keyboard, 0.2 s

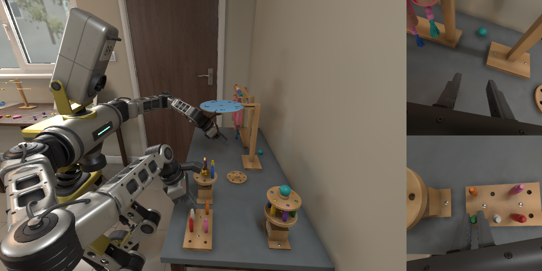R -39 459 464, 42 91 5, 11 0 -99, 11. L 112 435 868, 72 69 3, 4 0 -100, 42. Base. Camera 513, 0 42 91, 100 1 0

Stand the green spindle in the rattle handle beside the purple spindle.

R> a1 r17 w1 x11
